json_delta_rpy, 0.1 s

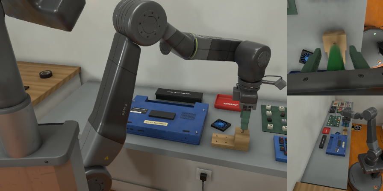R 267 -493 925, 0 0 -100, -96 28 0, 60. Base. Camera -486 -192 1438, 88 3 -47, 0 -100 -5

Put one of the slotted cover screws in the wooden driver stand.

{"arm": {"position": {"x": 0.0, "y": 0.0, "z": 2.2}}}
